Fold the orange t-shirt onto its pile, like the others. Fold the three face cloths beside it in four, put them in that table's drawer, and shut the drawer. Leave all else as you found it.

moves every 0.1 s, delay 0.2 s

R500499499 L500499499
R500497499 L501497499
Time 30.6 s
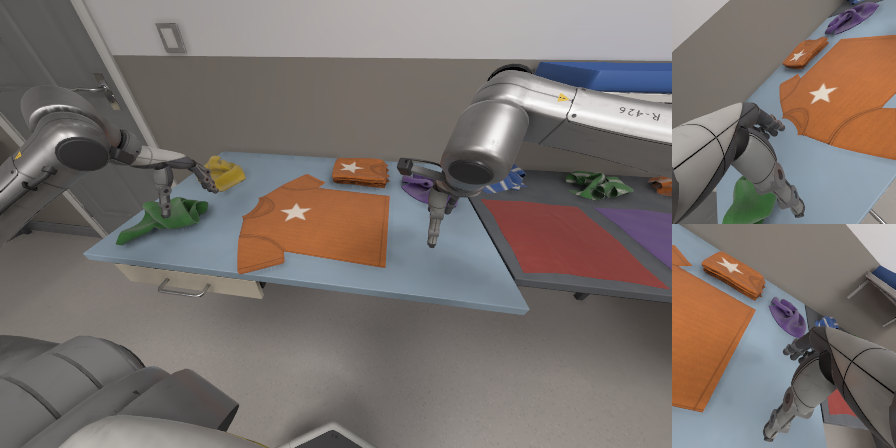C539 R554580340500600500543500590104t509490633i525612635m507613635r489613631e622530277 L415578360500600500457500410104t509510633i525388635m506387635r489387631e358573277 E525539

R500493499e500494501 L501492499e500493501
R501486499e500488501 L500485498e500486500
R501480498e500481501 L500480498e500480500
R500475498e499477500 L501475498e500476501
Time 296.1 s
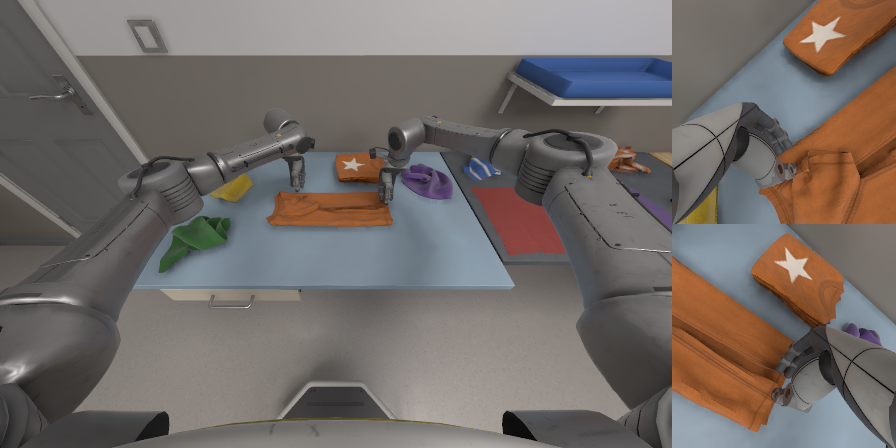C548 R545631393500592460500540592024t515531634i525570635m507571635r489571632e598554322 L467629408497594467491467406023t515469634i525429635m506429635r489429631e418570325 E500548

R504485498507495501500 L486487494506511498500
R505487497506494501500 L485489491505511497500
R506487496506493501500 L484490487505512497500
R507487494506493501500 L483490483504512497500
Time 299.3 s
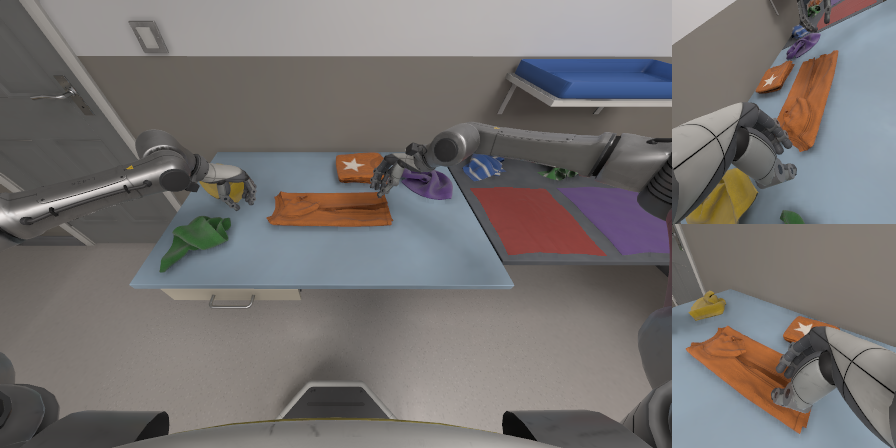C548 R526606374444581482481509598024t515531634i525570635m507571635r489571632e626549304 L433616368501600500429500429024t515469634i525429635m506429635r489429631e360563281 E500548

R444453491469517541500e487520511
R450450497465518542500e487522510
R458450504461520543500e484525511
R467455511456521542500e485527509 L501499499
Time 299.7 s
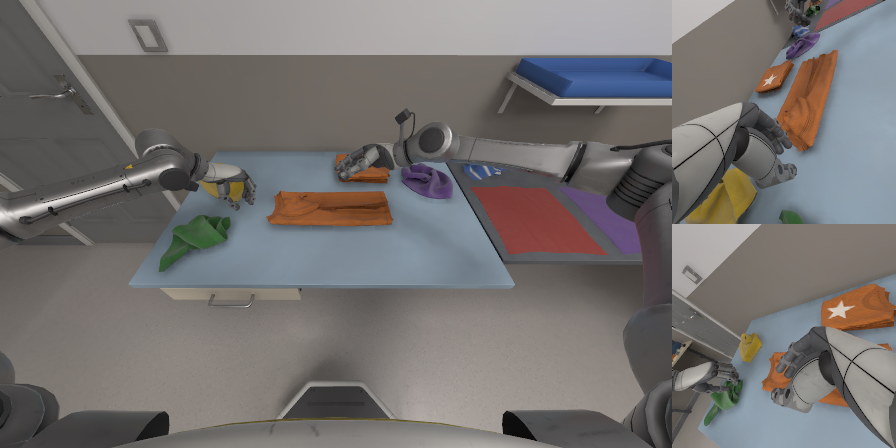C548 R504587370410535475489537592024t515531634i525570635m507571635r489571632e623552308 L433616368501600500429500429024t515469634i525429635m506429635r489429631e360563281 E500548

R476463518451521541500e483528509
R483475525446521540500e481529509
R489490529443521538500e481527508
R493506530440521536500e481526507
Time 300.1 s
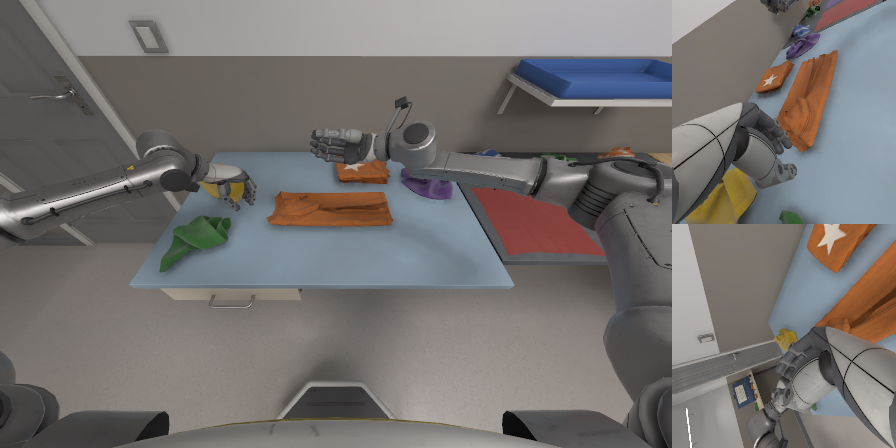C548 R490568378405469505477580556024t515531634i525570635m507571635r489571632e617561312 L433616368501600500429501429024t515469634i525429635m506429635r489429631e360563282 E500548

R494521528438521533500e479523508
R494534525435522530500e477518509
R493542520433523527500e476512510
R492546513432525524500
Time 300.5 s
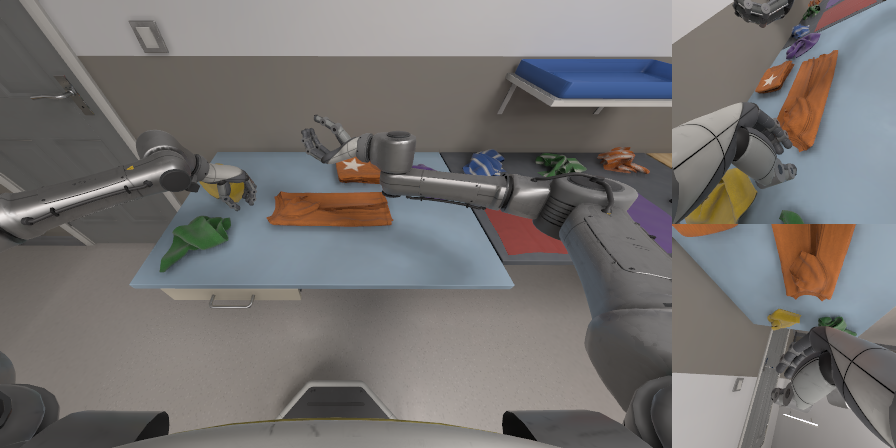C548 R488571393437459566441580493024t515531634i525570635m507571635r489571632e609571315 L433616368501600500429501429024t515469634i525429635m506429635r489429631e360563281 E500548

R491544505434527521500
R490538496438527518500e473491514
R491531489443527514500e475484514
R492521484449527510500e476481513
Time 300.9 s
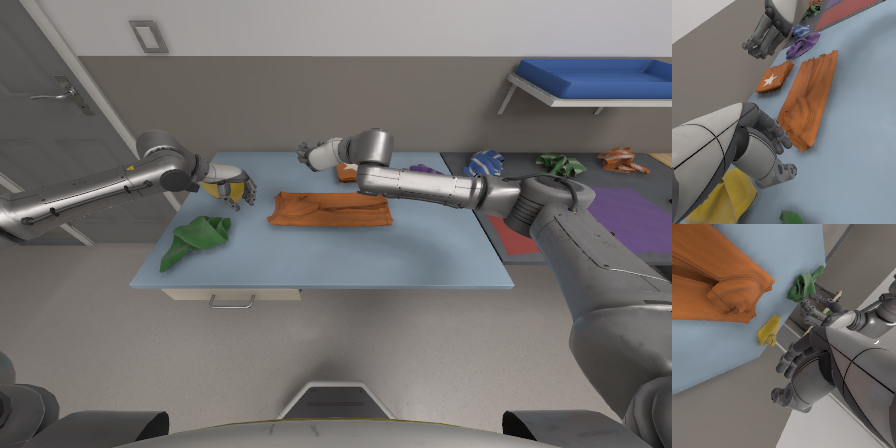C548 R486593400472526592411529465024t515531634i525570635m507571635r489571632e599574319 L433616368501600500429500429024t515469634i525429635m506429635r489429631e360563281 E500548

R491515479455526508500e478482511
R491509477460524506500e479481510
R492506476464522503500e479483509
R493502476468521502500e482485507
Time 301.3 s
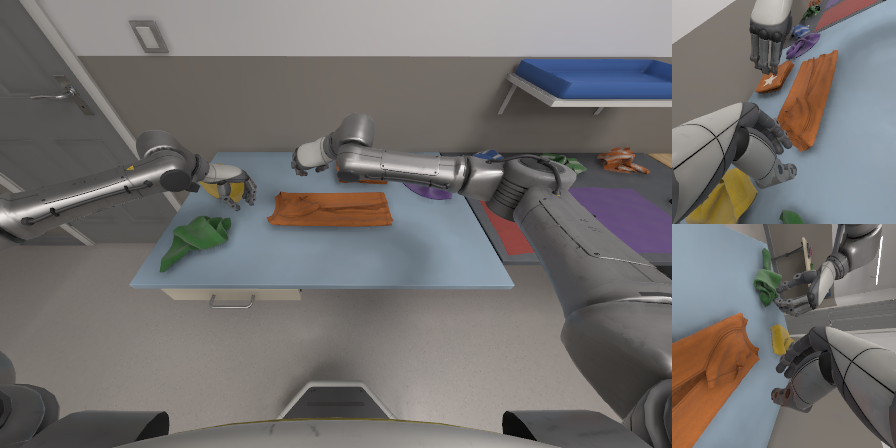C548 R482606390496584553400496498024t515531634i525570635m507571635r489571632e588566325 L433616368501600500429501429024t515469634i525429635m506429635r489429631e360563281 E500548

R493500477473519501500e483487506
R494498479477516500500e484490505
R495497481481513499500e486491504
R497496485486510498500e489492503
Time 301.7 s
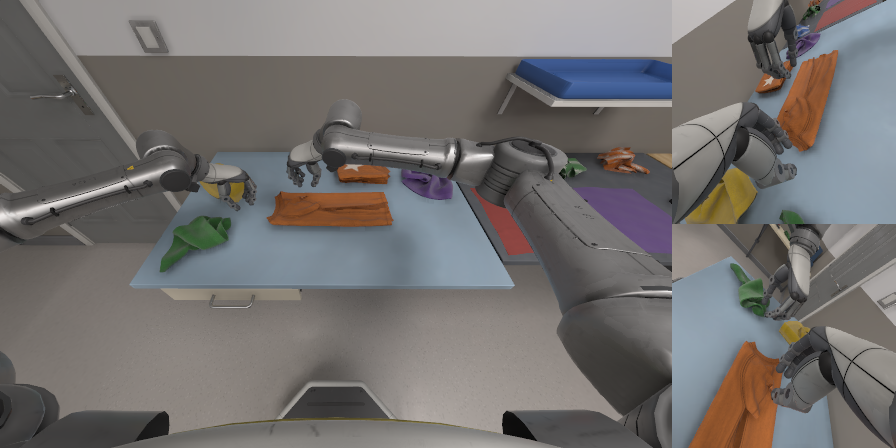C548 R479607379504599514404500527024t515531634i525570635m507571635r489571632e581560328 L433616368501600500429501429024t515469634i525429635m506429635r489429631e360563281 E500548

R498497489490507499500e492495502
R499498493494504500500
R500498497498502500500
R501499498
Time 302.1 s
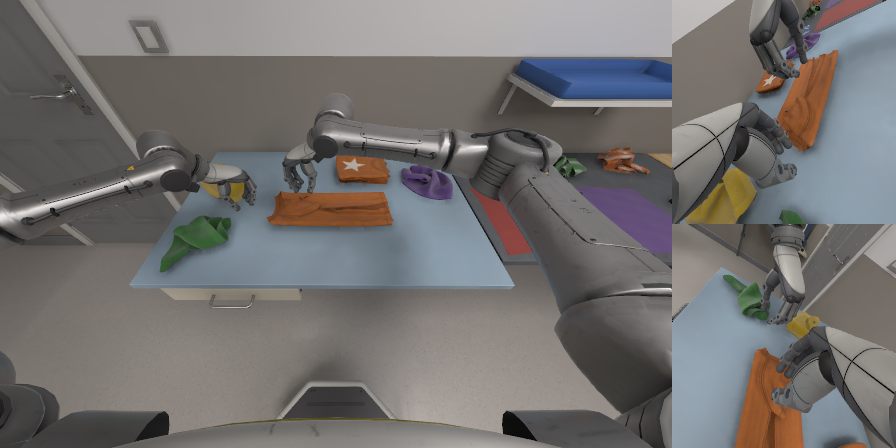C548 R478606374506600498407507537024t515531634i525570635m507571635r489571632e579558329 L433616368501600500429501429024t515469634i525429635m506429635r489429631e360563281 E500548

hold
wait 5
R502499499
hold
hold
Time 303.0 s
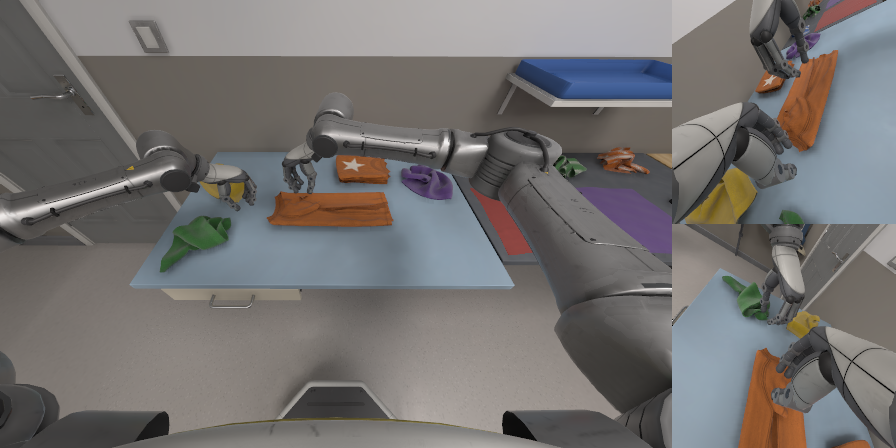C548 R478606373506600498408507538024t515531634i525570635m507571635r489571632e579558329 L433616368501600500429501429024t515469634i525429635m506429635r489429631e360563281 E500548

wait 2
L501499497 B501500500
L501499496 B503500500
L502499494 B505501500
L502499493 B506501500
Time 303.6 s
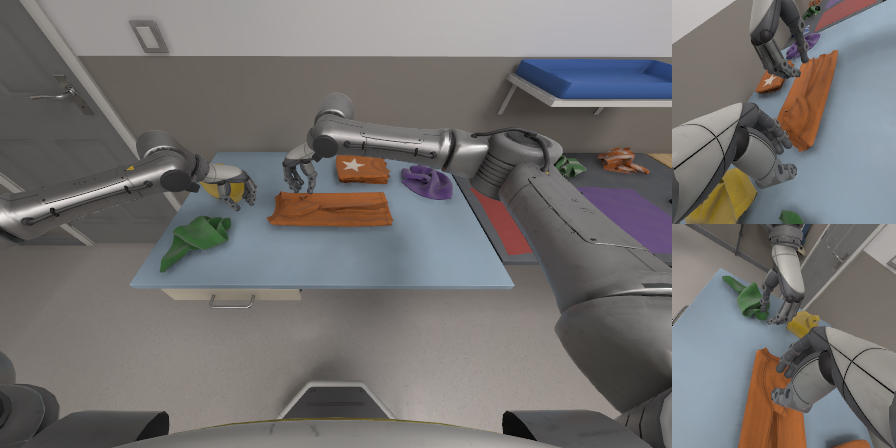C548 R478606374506600498408507538024t515531634i525570635m507571635r489571632e579558329 L433616368501600500429501429024t515469634i525429635m506429635r489429631e360563281 E500548

L502499491 B508501500
L502499490 B509501500
L503499489 B511502500
L503499487 B512502500
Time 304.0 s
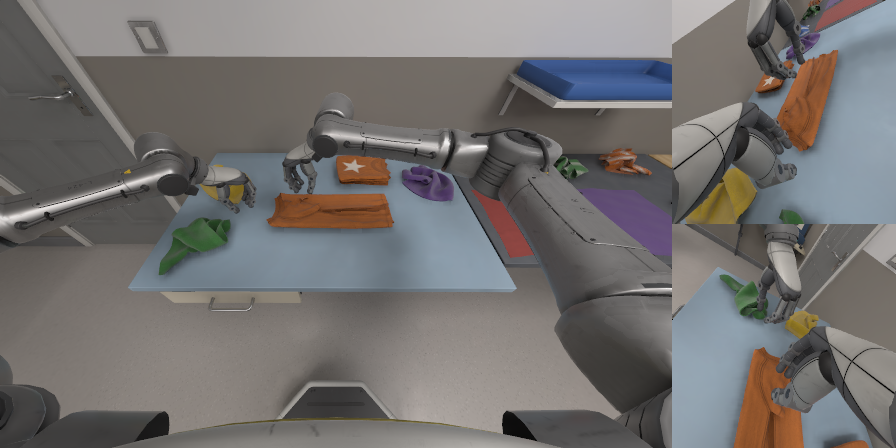C548 R478606374506600498408507538024t515531634i525570635m507571635r489571632e579558329 L433616365501600500429501429024t515469634i525429635m506429635r489429631e359563280 E500548

L502499486 B513502500
L503499485 B514502500
L504498484 B515502500
L503499483 B516502500
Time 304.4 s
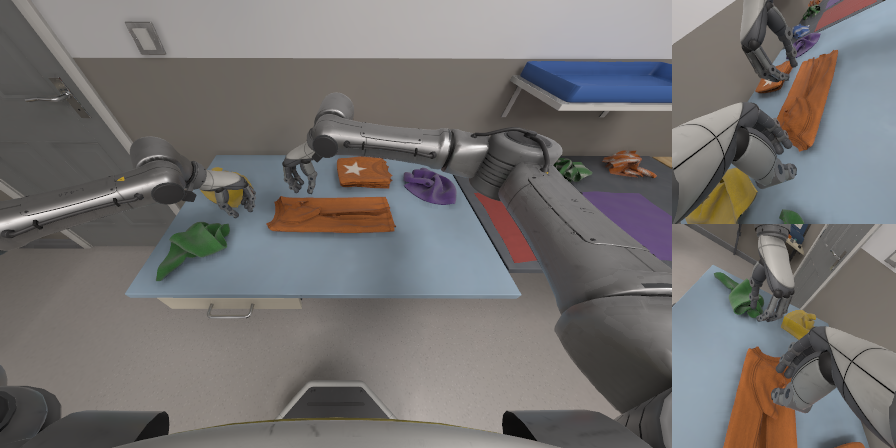C548 R478606374506600498408507538024t515531634i525570635m507571635r489571632e579558329 L434617360501600500429501429024t515469634i525429635m506429635r489429631e357562276 E500548

L503500483 B516502500
L503499483 B517502500
L503499482 B517502501
L504499482 B517503501
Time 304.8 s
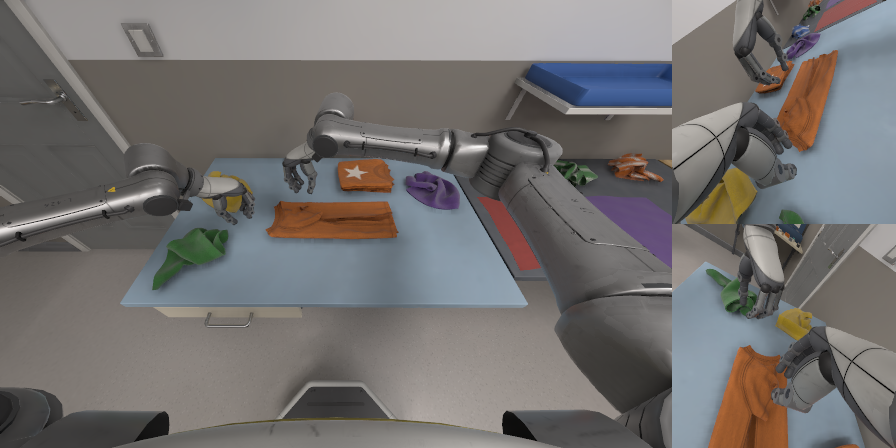C548 R478606374506600498408507538024t515531634i525570635m507571635r489571632e579558330 L435616353501600500429501429024t515469634i525429635m506429635r489429631e355560273 E500548

L504499483 B516503500
L503499483 B516502500
L503499484 B515502500
L504499484 B515502500
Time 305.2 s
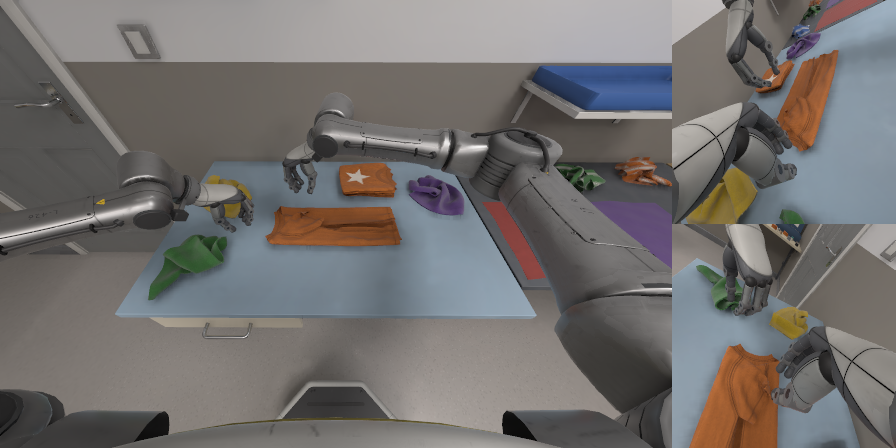C548 R478606374506600498408507538024t515531634i525570635m507571635r489571632e579558329 L436616346501600500429501429024t515469634i525429635m506429635r489429631e353559268 E500548

L503499485 B514502500
L502499487 B513502500
L503499488 B512502500
L502499489 B510501500
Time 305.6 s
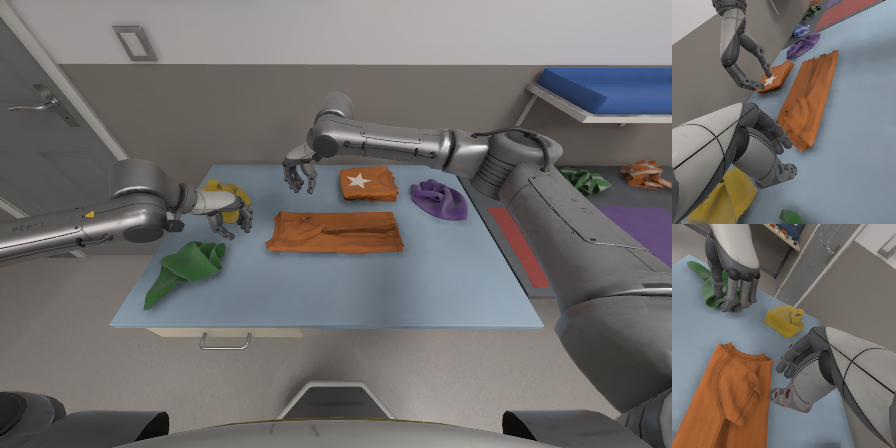C548 R478606374506600498408507538024t515531634i525570635m507571635r489571632e579558329 L437616341500600500429501429024t515469634i525429635m506429635r489429631e352558265 E500548

L502499490 B509501500
L502499491 B507501500
L502499493 B506501500
L501500495 B504501500
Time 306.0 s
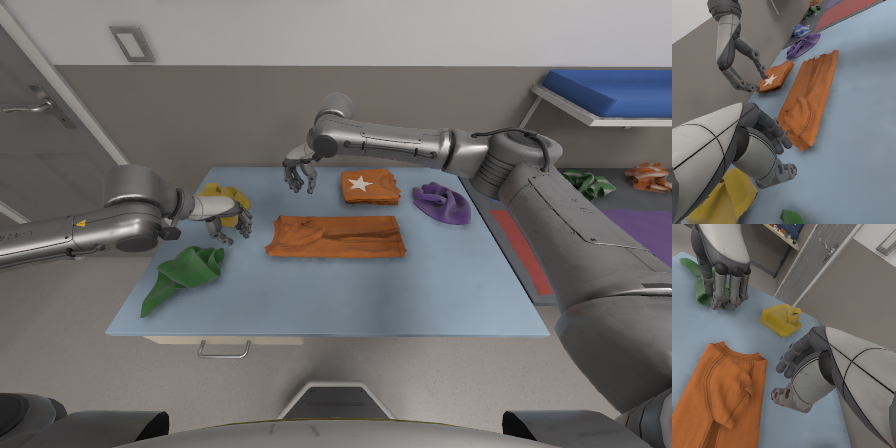C548 R478606374506600498408507538024t515531634i525570635m507571635r489571632e579558329 L438616336501600500429501429024t515469634i525429635m506429635r489429631e351557262 E500548

L501499497
hold
hold
hold
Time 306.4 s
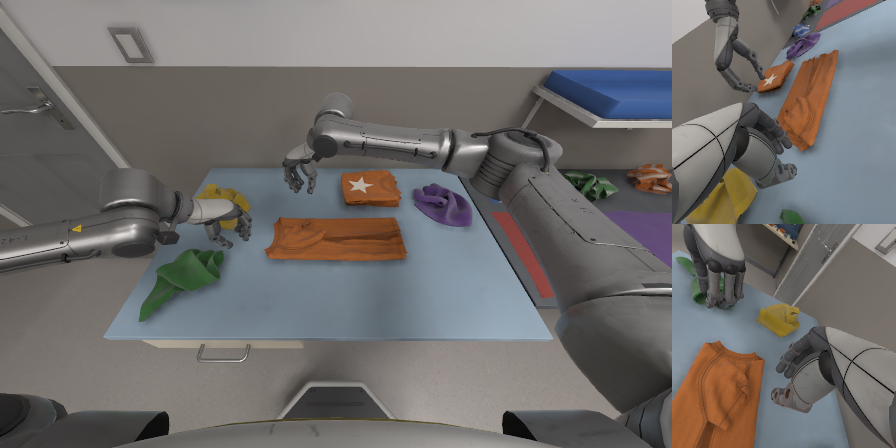C548 R478607374506600498408507538024t515531634i525570635m507571635r489571632e579558328 L438617334501600500429501429024t515469634i525429635m506429635r489429631e351557261 E500548

hold
hold
hold
hold
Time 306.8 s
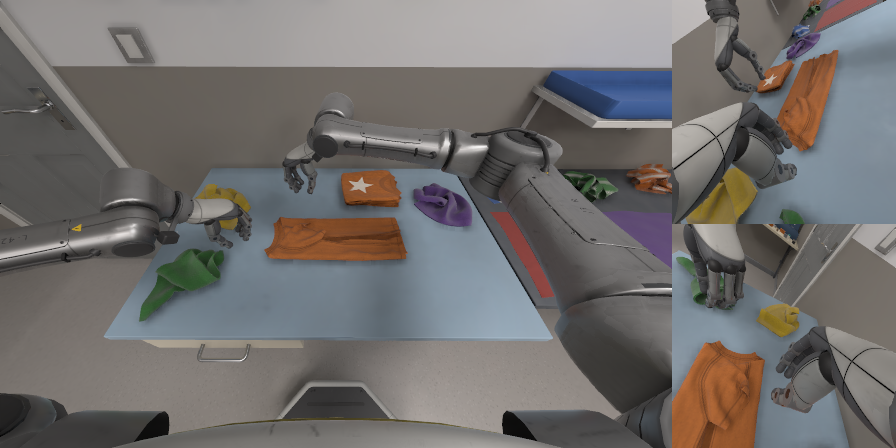C548 R478606374506600498408507538024t515531634i525570635m507571635r489571632e579558329 L438616335501600500429501429024t515469634i525429635m506429635r489429631e351557262 E500548

R495501499t500497500i500503500m500503500r500503500 L503499500501503500500t500503500i500498500m500498500r500497500
R489504500500499499500 L506500502501507499500i500497500m500497500
R483508501m500502500 L509502504501511498500r500497500
R479511501499499499500 L511504505501513498500i500499500
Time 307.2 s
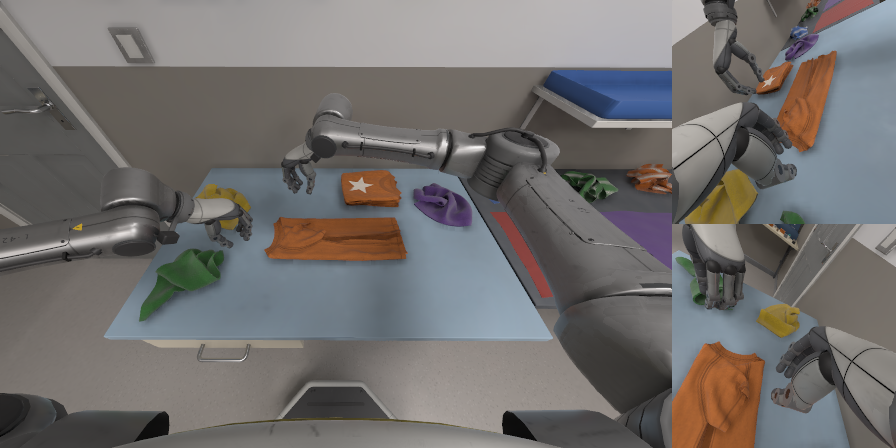C548 R476607374507600497407507537028t515529634i525572635m507573635r489573632e576558329 L439617335501600501426501433027t515471634i525427635m506428635r489427631e351557263 E500548

R478514500499499498500 L511506505502514498500t500501500
R479516500 L511507505502515497500
R481518500500499499500 L511509504502515497500
R482520500500499499500 L512511504501514498500
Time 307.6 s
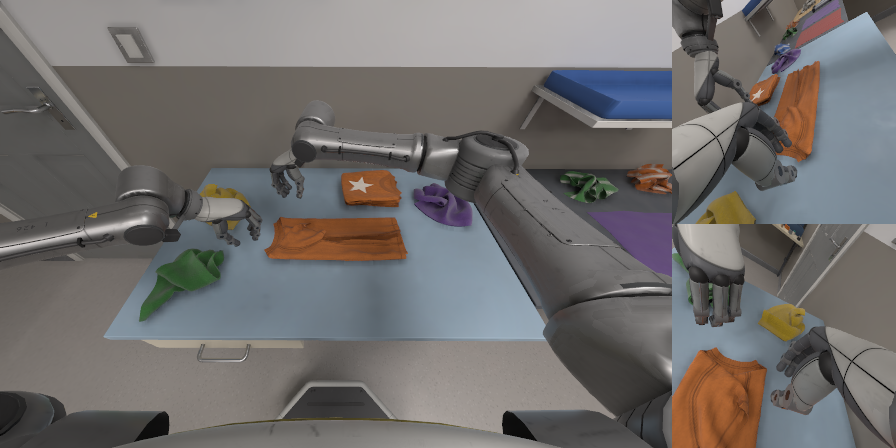C548 R467613375510599496407510536030t515528634i525573635m507574635r489574632e565561330 L443619338505600502414505449029t515472634i525426635m507426635r489426631e353559267 E500548

R482522500500499499500 L512512504501514498500
R483524500500499499500 L511515505502514497500
R484527499 L510521504502515497500
R485528499500500499500 L510525503501514497500
